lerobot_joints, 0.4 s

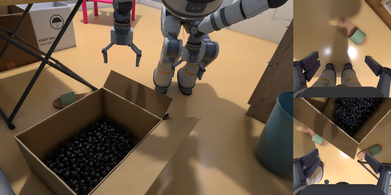R joints 169 0 -29 137 -65 26 47, 325 -334 333, 1 0 -100, -2 -100 0, 120. L joints 135 -10 49 115 69 54 -48, 279 -29 256, 0 0 -100, 0 -100 0, 120. Torso joints 60. Camera 1050 -298 707, -79 9 -60, 5 99 9
{"right_j1.pos": 168.7, "right_j2.pos": 0.5, "right_j3.pos": -28.8, "right_j4.pos": 137.0, "right_j5.pos": -64.9, "right_j6.pos": 26.5, "right_j7.pos": 46.8, "right_grip.pos": 100, "left_j1.pos": 135.3, "left_j2.pos": -10.2, "left_j3.pos": 49.2, "left_j4.pos": 114.6, "left_j5.pos": 69.0, "left_j6.pos": 54.3, "left_j7.pos": -47.9, "left_grip.pos": 100, "t1.pos": 60.3}

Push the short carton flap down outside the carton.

{"right_j1.pos": 169.6, "right_j2.pos": -10.6, "right_j3.pos": -24.2, "right_j4.pos": 129.6, "right_j5.pos": -77.5, "right_j6.pos": 26.9, "right_j7.pos": 77.9, "right_grip.pos": 61, "left_j1.pos": 135.2, "left_j2.pos": -10.2, "left_j3.pos": 49.1, "left_j4.pos": 114.5, "left_j5.pos": 69.0, "left_j6.pos": 54.3, "left_j7.pos": -47.9, "left_grip.pos": 100, "t1.pos": 60.8}
